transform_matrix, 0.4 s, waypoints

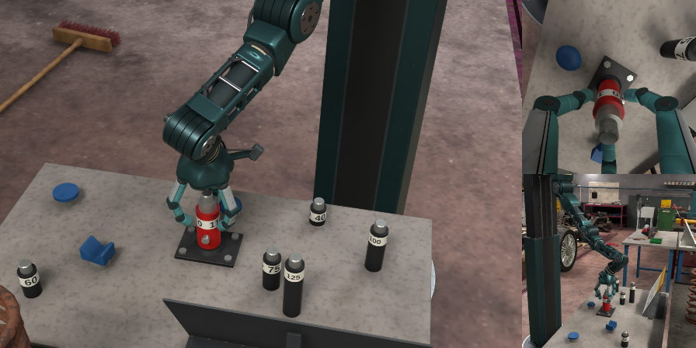R 486 -101 86, 0 0 -100, 96 29 0, 55, tips 0 -36 152, 30 17 152, -31 18 152. Base. Camera 1234 384 924, -68 -35 -64, -46 89 2
matrix: -0.285 0.958 -0.002 0.486 0.958 0.285 0.002 -0.101 0.003 -0.001 -1.000 0.086; gripper: 0.055; thumb: 0.000 -0.036 0.152; index: 0.030 0.017 0.152; middle: -0.031 0.018 0.152
base: 0.000 0.000 0.000

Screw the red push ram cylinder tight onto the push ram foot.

matrix: -0.741 0.672 0.001 0.485 0.672 0.741 0.001 -0.102 0.000 0.001 -1.000 0.087; index: 0.030 0.018 0.152
